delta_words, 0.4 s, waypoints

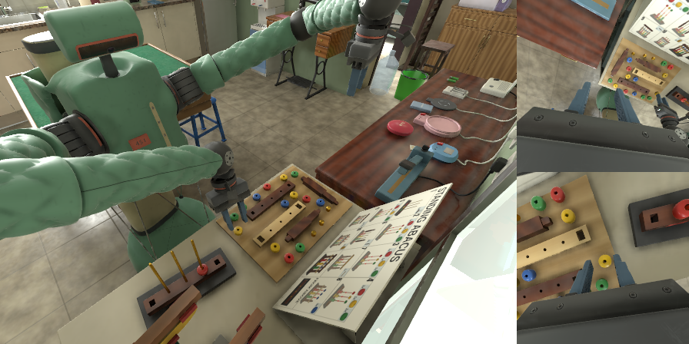R -62 613 415, 22 93 -31, -81 0 -58, 38. L 268 310 652, 0 100 0, -58 0 -81, 44. Camera 675, 0 70 71, 100 0 0

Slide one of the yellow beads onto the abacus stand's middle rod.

R left 1 down 36 tipaway 0 open 3 L right 0
